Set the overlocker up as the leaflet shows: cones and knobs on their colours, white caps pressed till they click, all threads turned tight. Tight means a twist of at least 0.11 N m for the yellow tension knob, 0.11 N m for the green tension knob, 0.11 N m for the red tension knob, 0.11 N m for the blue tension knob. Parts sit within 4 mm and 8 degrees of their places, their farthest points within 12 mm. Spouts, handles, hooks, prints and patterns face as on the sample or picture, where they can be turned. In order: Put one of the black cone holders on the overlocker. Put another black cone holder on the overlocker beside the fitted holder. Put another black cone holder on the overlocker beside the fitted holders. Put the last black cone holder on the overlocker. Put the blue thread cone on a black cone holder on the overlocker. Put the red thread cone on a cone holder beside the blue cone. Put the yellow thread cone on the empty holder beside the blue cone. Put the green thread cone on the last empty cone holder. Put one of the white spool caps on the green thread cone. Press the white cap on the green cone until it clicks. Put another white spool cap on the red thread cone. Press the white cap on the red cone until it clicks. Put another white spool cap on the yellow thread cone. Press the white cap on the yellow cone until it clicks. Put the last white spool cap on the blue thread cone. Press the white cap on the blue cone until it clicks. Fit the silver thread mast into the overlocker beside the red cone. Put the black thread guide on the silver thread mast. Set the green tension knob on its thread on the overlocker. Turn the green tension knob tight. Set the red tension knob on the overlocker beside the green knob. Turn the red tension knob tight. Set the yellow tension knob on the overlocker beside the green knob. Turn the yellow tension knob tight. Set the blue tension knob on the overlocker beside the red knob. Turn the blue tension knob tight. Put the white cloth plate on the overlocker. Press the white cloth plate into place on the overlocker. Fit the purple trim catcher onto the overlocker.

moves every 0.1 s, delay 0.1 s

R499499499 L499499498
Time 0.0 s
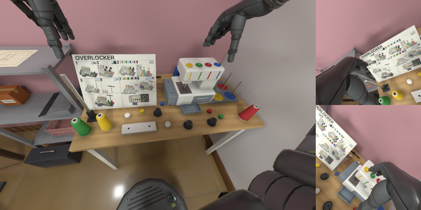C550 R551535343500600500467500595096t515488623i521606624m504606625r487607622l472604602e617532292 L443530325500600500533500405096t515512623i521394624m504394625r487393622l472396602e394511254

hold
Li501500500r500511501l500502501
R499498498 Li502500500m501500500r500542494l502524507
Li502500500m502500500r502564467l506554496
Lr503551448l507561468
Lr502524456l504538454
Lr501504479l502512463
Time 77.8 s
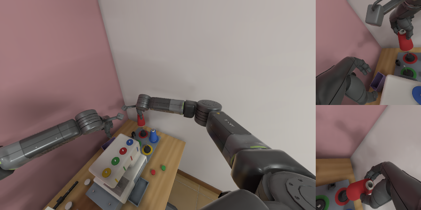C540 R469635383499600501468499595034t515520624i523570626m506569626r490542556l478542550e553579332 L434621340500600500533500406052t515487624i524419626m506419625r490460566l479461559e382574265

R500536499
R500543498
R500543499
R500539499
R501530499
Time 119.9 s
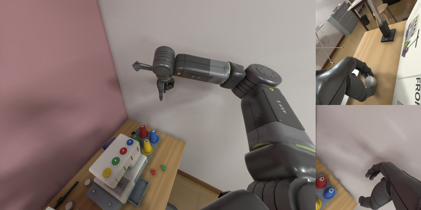C540 R505577366500600500518500598052t515513625i523580626m507580626r490540566l479539559e578542331 L431687202500600500467500595024t515474624i524437626m507434625r491460561l479460555e372590205

L504472520500494500500r499500497l501499498
L506470532500491500500
L507468540499489500500r500499498l500500498
L508467543499488500500
L508467544500487500500
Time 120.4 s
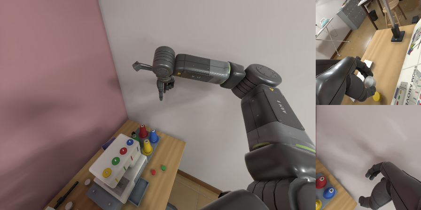C540 R505577366500600500518500598052t515513625i523580626m507580626r490540566l479539559e578542331 L434671219500600500452500588024t515474624i524437626m507434625r490459558l479460552e369585208

L508467545500487500500r500499499l500499499
L508467544500488500500
L508467544500488500500
L509467544500487500500r500499499
L509467544501487500500
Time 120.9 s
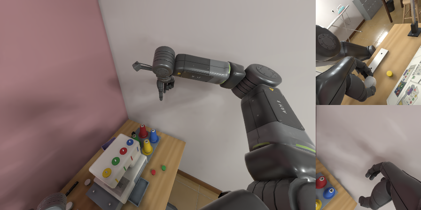C540 R505577366500600500518500598052t515513625i523580626m507580626r490540566l479539559e578542331 L437655241500600499435501576024t515474624i524437626m507434625r490458557l478459551e368584215

L508466545501487500500
L508467544500487500500e500496527
L508467543500488500500
L508467543500488500500
L508467543500487500500
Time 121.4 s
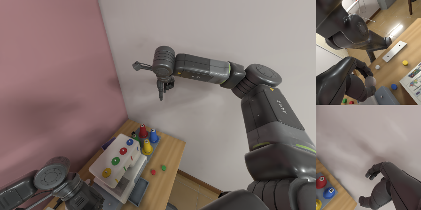C540 R505577366500600500518500598052t515513625i523580626m507580626r490540566l479539559e578542330 L442635267500600499417500556024t515474624i524437626m507434625r490458556l478459551e369582231

L508467544500487500500
L509469544501487500500
L509472545501487500500
L509476547500486500500
L509484550500486500500e512495532
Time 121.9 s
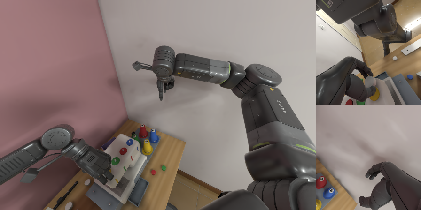C540 R505577366500600500518500598052t515513625i523580626m507580626r490540566l479539559e578542330 L446620289500600499407500536024t515474624i524437626m507434625r490458556l478459551e372580244

L510492552501485500500e514496531
L510497553501484500500t503483495r499499500
L510500553501484500500
L509501553501485501500
L509503553501485501500
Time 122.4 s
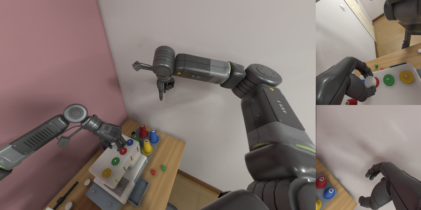C540 R505577366500600500518500598052t515513625i523580626m507580626r490540566l479539559e578542330 L452617321500600499400500505024t516474624i524436626m507434625r490457556l478459551e383579265

L509508552501485500500
L509513550501485500500e524501525
L508521547501486501500e525501523
L507528543501487501500
L507535540502488500500
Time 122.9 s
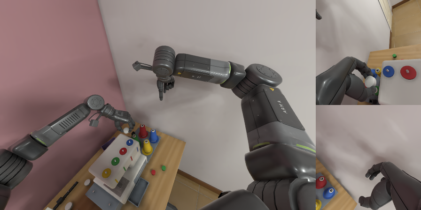C540 R505577366500600500518500598052t515513625i523580626m507580626r490540566l479539559e578542330 L456626348500600498402500479024t516474624i524436626m507434625r490457556l478459551e397580278

L506540535502489500500
L503546523501493501500
L501549510501497501500
L500542502
L499529499
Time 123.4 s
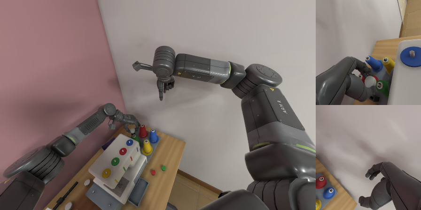C540 R505577366500600500518500598052t515513625i523580626m507580626r490540566l479539559e578542330 L458647359500600499405500468024t516474624i524436626m507434625r490457556l478459551e409588283

L499514498
L499504498
hold
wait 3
L499499498
L499499497
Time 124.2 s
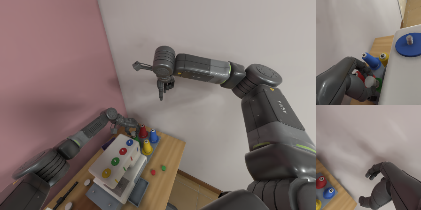C540 R505577366500600500518500598052t515513625i523580626m507580626r490540566l479539559e578542330 L458653360500600500405500468024t516474624i524436626m507434625r490457556l478459551e412592282

hold
hold
hold
L500500499500500499500
L501502498499500499500
L500505498
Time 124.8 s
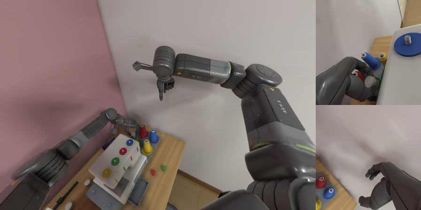C540 R505577366500600500518500598052t515513625i523580626m507580626r490540566l479539559e578542330 L458653359501600499405501468024t516474624i524436626m507434625r490457556l478459551e412592282

L500506499
L500507499
L500506498
L499503498
L499501499t501483496
